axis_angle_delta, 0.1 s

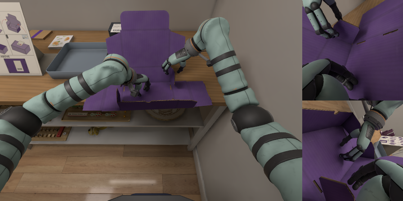R 626 -92 917, 24 2 -97, -9 100 -1, 35, tips 13 15 104, 18 63 105, 3 63 105. L 565 38 855, 1 0 -100, -77 64 0, 28, tips 14 -21 104, 18 -61 105, 4 -61 105. Base. Head 0 40. Camera 186 0 1285, 61 0 -79, 0 -100 0

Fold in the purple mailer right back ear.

right position: 0.3 0.0 -1.2; rotation: -0.09 -0.20 -0.97 0.1; gripper: 3.5; thumb: 0.0 0.0 0.0; index: 0.0 0.0 0.0; middle: 0.0 0.0 0.0
left position: -0.1 0.1 -0.8; rotation: 0.80 0.59 -0.05 0.6; gripper: 3.0; thumb: 0.0 0.3 0.1; index: 0.1 0.2 0.0; middle: 0.0 -0.1 0.0
base: 0.0 0.0 0.0
